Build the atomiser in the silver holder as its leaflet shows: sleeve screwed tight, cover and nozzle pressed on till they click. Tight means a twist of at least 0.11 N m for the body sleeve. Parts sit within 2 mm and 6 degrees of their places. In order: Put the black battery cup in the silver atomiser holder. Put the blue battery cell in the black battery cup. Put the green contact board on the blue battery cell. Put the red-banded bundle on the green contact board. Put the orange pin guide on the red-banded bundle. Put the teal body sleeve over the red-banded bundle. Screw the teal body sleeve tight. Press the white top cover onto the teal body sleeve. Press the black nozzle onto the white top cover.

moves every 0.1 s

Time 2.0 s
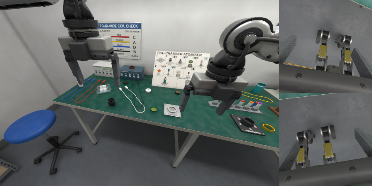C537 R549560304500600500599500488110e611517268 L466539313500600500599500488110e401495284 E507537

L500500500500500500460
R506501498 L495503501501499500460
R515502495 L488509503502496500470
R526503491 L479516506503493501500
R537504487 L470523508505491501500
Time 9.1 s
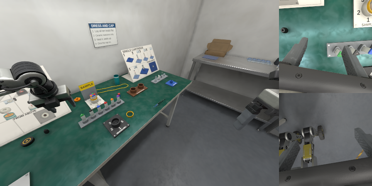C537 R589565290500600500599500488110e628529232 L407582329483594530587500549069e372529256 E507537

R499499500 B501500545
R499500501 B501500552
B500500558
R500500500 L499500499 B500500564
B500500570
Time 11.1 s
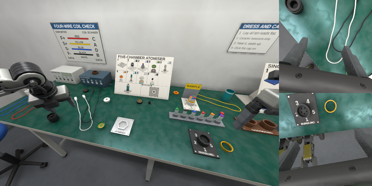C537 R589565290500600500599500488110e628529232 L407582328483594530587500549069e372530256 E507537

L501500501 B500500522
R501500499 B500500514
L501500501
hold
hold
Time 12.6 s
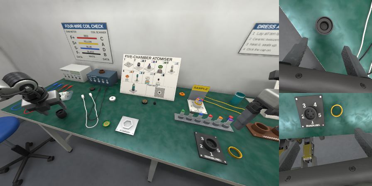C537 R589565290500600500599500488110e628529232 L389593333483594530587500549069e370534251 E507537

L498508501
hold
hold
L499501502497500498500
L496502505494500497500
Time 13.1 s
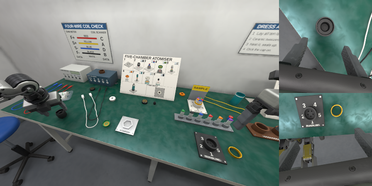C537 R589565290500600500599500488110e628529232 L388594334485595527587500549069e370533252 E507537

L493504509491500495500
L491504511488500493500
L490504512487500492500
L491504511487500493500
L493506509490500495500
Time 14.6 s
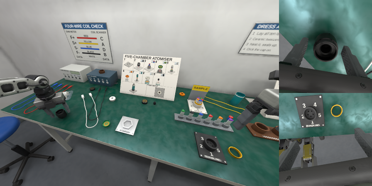C537 R589565290500600500599500488110e628529232 L382607341500600500587500549067e378530272 E507537

hold
hold
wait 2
L500490500
L500478500
L501465500
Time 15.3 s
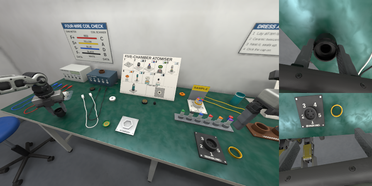C537 R589565290500600500599500488110e628529232 L382603341500600500587500549044e378529271 E507537

L503457500
L511460498
L520469495
L533481492499501500500
L543491490
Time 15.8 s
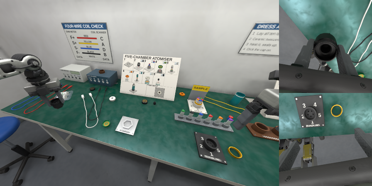C537 R589565290500600500599500488110e628529232 L389585339500600501587500549044e377526268 E507537

L549497489
L551499488500501499500
L552500487500502499500
L552500488e509491514
L552500488499501500500
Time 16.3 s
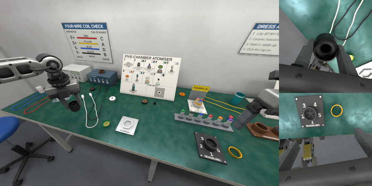C537 R589565290500600500599500488110e628529232 L419584332500600501588500547044e379523273 E507537

L552500488
L551501488500501499500
L551500488500502499500
L552499488e524488525
L551501488500501500500e528487526
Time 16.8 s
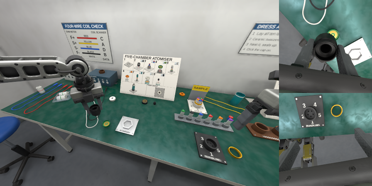C537 R589565290500600500599500488110e628529232 L448583326500600500589500545044e389518285 E507537

L550502489500501500500
L546505490
L532518493500501499500
L517529496500501499500
L506530498
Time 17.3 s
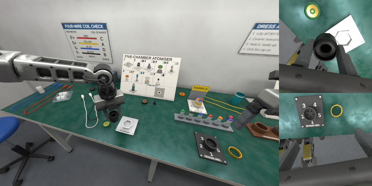C537 R589565290500600500599500488110e628529232 L468591321500600500590500543044e403518297 E507537

L501523500
L500513500
L500504500
hold
hold
hold
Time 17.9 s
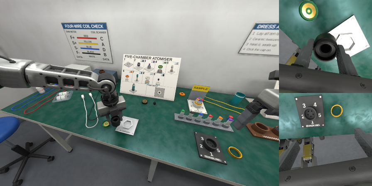C537 R589565290500600500599500488110e628529232 L469597321500600500590500543044e404521298 E507537

L507501503e507497504
L515502506e516497509
L522504507500499501500
L524505508
L522504507
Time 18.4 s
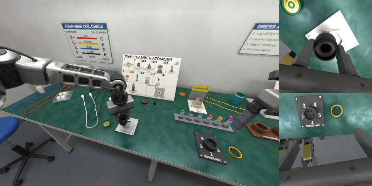C537 R589565290500600500599500488110e628529232 L478599325499600500590501544043e413521303 E507537

L517503505
L509503503
L502504501
L499504500
L499504500
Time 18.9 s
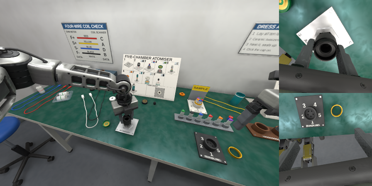C537 R589565290500600500599500488110e628529232 L482601326500600500590500544043e417523305 E507537

hold
hold
hold
L501501500
L502502500500499500500
L501504499
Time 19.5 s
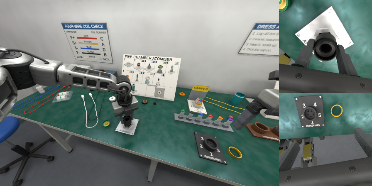C537 R589565290500600500599500488110e628529232 L482602326500600500589500545043e417523305 E507537

L500505499
L500505500
L500505501
L500500500
hold
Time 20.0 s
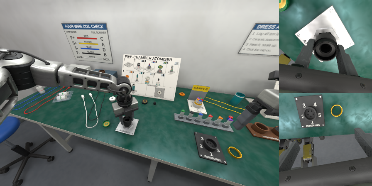C537 R589565290500600500599500488110e628529232 L482603325500600500589500545043e417524305 E507537

hold
hold
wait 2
L500492501
L500481501
L501470500
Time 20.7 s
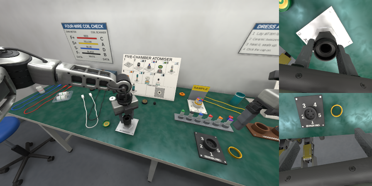C537 R589565290500600500599500488110e628529232 L482601326500600500589500545043e417522305 E507537

L502463501
L506466508
L512475516500500500500
L518490523
L521504527501500499500
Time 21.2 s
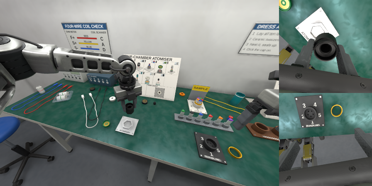C537 R589565290500600500599500488110e628529232 L486585331500600500589500545043e421517305 E507537

L515520520
L507529510e511512505
L502528503
L501520501
L500511500
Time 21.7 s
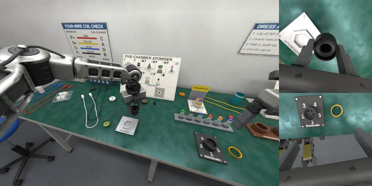C537 R589565290500600500599500488110e628529232 L491597338501600500589499545043e428523308 E507537

hold
hold
hold
L494501493
L488503486
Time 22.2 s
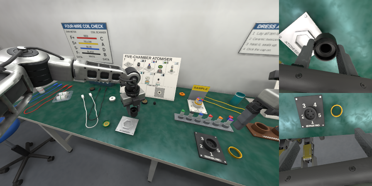C537 R589565290500600500599500488110e627529232 L489598335501600501589499545043e426523308 E507537

L484504480499501501500
L482504477
L484504480
L487504485
L493504492
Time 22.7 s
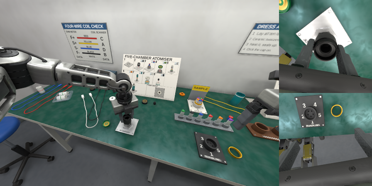C537 R589565290500600500599500488110e628529232 L482600326500600500590500544043e417522305 E507537

L498505497
L500505499
L500503500
hold
L500501501
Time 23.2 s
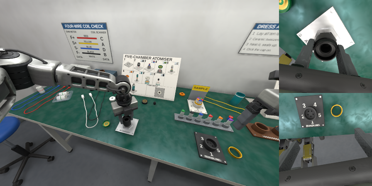C537 R589565290500600500599500488110e628529232 L481602325500600500590500544043e416523305 E507537

hold
L500500500
hold
L501501500
L501503500
L500505500
L500505500
